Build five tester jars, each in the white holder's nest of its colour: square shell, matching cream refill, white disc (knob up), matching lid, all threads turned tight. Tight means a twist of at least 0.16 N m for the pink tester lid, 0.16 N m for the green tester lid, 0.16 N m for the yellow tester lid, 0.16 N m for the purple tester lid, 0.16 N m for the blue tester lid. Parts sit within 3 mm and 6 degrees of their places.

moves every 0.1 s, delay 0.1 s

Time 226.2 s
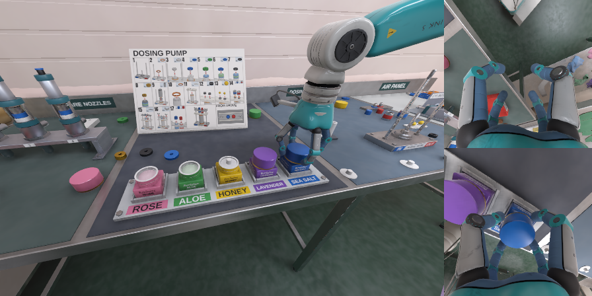C535 R548554325500600500600500499060t500463623i537500623m500537623r463500623e616476316 L407535249500600500547500412060t500536623i536500623m500464623r464500623e366465192 E471534

R500499499500504500500t500504500m500495500
R500499500500517500500t500504500i496500500m500495500r504500500
R500499500500531501500t500504500i496500500m500495500r504500500
R500499499500544501500t500504500i496500500m500495500r504500500
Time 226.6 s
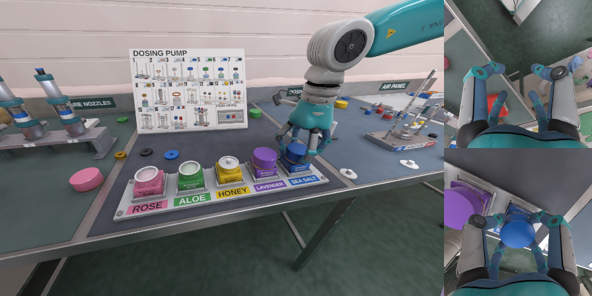C535 R548554325500600500597500475052t500467623i533500623m500532623r467500623e616477316 L407535249500600500547500412060t500536623i536500623m500464623r464500623e366465192 E471534

R501498499500552500500t500500501i499500500m500499500r501500500
R501499500500556500500t500503499i495500499m500494498r506500499
R500500500500558500500t500508498i489500497m500489497r511500497e500502500
R500500500500558500500t500509497i488500496m500488496r513500496
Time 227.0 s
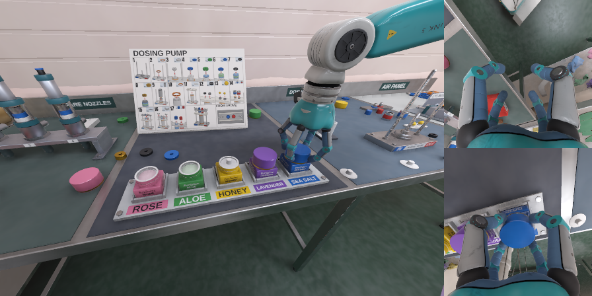C535 R548554325500600500549500413050t500468623i531500623m500531623r468500623e616479316 L407535249500600500547500412060t500536623i536500623m500464623r464500623e366465192 E471534

R501500500501557500500i489500497
R501500500501557500500
R501499500500557500500
R501499500500557501500
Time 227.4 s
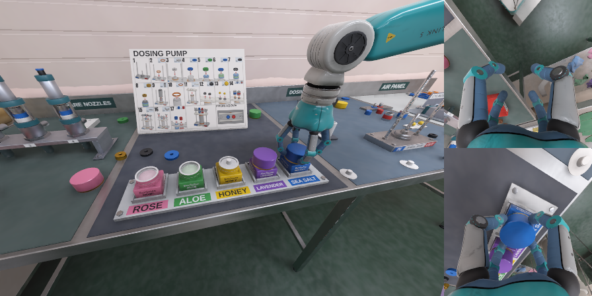C535 R548555325500600500468500405049t500468623i531500623m500531623r469500623e617481315 L407535249500600500547500412060t500536623i536500623m500464623r464500623e366465193 E471534

R501500500500557501500
R501500500500550500500
R501500500500540500500e500501500
R501499501500525500500
